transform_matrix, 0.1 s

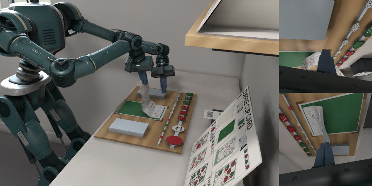R 560 -4 151, 18 34 -92, -98 -1 -19, 0. L 624 130 63, 21 -46 -86, 97 0 24, 0. Base. Camera 857 -1116 588, -25 88 -39, 96 29 3
right matrix: 0.072 -0.981 0.180 0.560 -0.940 -0.006 0.342 -0.004 -0.335 -0.194 -0.922 0.151; gripper: 0.000
left matrix: 0.114 0.971 0.210 0.624 0.886 -0.004 -0.464 0.130 -0.450 0.239 -0.860 0.063; gripper: 0.000
base: 0.000 0.000 0.000

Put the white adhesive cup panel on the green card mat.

stay
